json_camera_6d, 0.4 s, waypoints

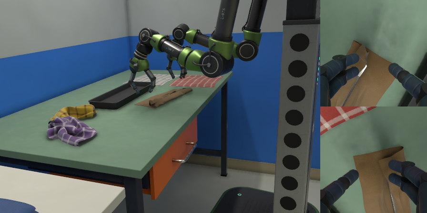R 95 -168 1688, 17 96 22, 73 2 -69, 45, tips 0 -32 145, 12 31 147, -12 30 147. L -73 -76 1414, 18 96 21, -96 13 24, 45, tips 0 32 146, 12 -30 147, -12 -30 146. Base. Camera 1204, -5 -96 -28
{"right": {"position": [0.095, -0.168, 1.688], "rotation": [0.664, -0.276, 0.694, 0.727, 0.023, -0.686], "gripper": 0.045, "thumb": [0.000, -0.032, 0.145], "index": [0.012, 0.031, 0.147], "middle": [-0.012, 0.030, 0.147]}, "left": {"position": [-0.073, -0.076, 1.414], "rotation": [-0.206, 0.244, -0.948, -0.962, 0.128, 0.242], "gripper": 0.045, "thumb": [0.000, 0.032, 0.146], "index": [0.012, -0.030, 0.147], "middle": [-0.012, -0.030, 0.146]}, "base": [0.000, 0.000, 0.000]}

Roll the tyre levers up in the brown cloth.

{"right": {"position": [0.091, -0.150, 1.644], "rotation": [0.645, -0.259, 0.719, 0.763, 0.275, -0.585], "gripper": 0.045, "thumb": [0.000, -0.032, 0.145], "index": [0.012, 0.031, 0.147], "middle": [-0.012, 0.030, 0.147]}, "left": {"position": [-0.038, -0.084, 1.446], "rotation": [-0.365, 0.289, -0.885, -0.929, -0.180, 0.324], "gripper": 0.045, "thumb": [0.000, 0.032, 0.146], "index": [0.012, -0.030, 0.147], "middle": [-0.012, -0.030, 0.146]}, "base": [0.000, 0.000, 0.000]}
